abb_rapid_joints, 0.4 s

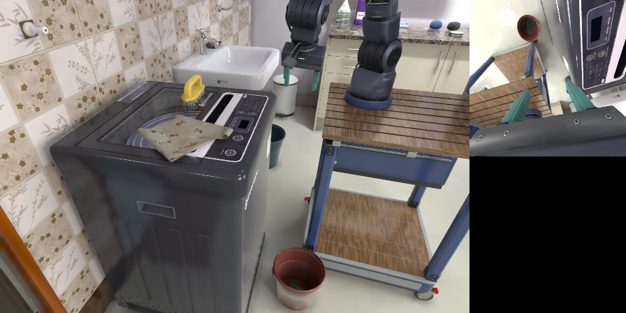R joints -49 18 20 111 -15 71 -10, 400 410 1069, 2 -34 -94, 100 -5 4, 71. Camera 322 1285 1391, 26 -78 -56, -95 -31 -1
MoveAbsJ [-48.9,18.2,20.0,111.1,-15.1,71.2,-10.3], vmax, fine, tool0;
g_MoveTo 71.0;

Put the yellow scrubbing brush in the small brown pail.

MoveAbsJ [-42.5,21.9,16.7,102.7,-19.9,78.2,-21.8], vmax, fine, tool0;
